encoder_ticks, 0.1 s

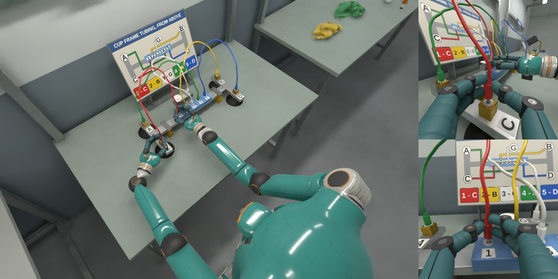R joints 51 -9 23 59 -17 -7 89, 771 -156 121, 100 0 -4, 0 -100 1, 6, tips 0 -13 144, 12 8 146, -12 11 146. L joints 55 9 2 45 98 -51 -2, 695 11 119, 53 -85 -3, -85 -53 -4, 6, tips 0 13 144, 12 -9 146, -12 -12 147. Torso joints 481. Base. Camera 118 237 1040, 39 -36 -85, -67 -74 1
2628,1948,2308,2717,1854,1965,3063,6,0,-13,144,12,8,146,-12,11,146,2676,2145,2076,2556,3159,1468,2031,6,0,13,144,12,-9,146,-12,-12,147,481,0,0,2048

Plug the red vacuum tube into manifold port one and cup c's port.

2630,1949,2313,2705,1853,1975,3062,0,0,14,129,12,-14,134,-12,-11,135,2681,2144,2082,2535,3164,1464,2013,0,0,-16,128,12,13,134,-12,12,135,480,0,0,2048
